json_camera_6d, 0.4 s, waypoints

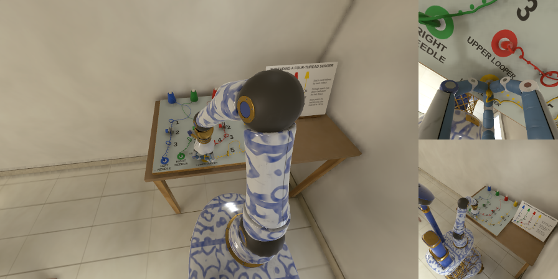R -22 89 739, -1 62 78, 95 -23 19, 6, tips 0 -9 133, 10 6 132, -10 6 133. Base. Head -6 51. Camera 1426, 0 -62 -78
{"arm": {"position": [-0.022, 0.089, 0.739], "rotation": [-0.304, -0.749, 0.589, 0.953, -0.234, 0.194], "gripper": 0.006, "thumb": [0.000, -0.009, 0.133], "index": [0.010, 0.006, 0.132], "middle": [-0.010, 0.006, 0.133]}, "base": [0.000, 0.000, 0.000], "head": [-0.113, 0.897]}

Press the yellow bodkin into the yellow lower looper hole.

{"arm": {"position": [-0.022, 0.087, 0.736], "rotation": [-0.305, -0.749, 0.588, 0.952, -0.234, 0.195], "gripper": 0.000, "thumb": [0.000, -0.001, 0.126], "index": [-0.002, -0.001, 0.124], "middle": [0.004, -0.002, 0.122]}, "base": [0.000, 0.000, -0.001], "head": [-0.111, 0.897]}
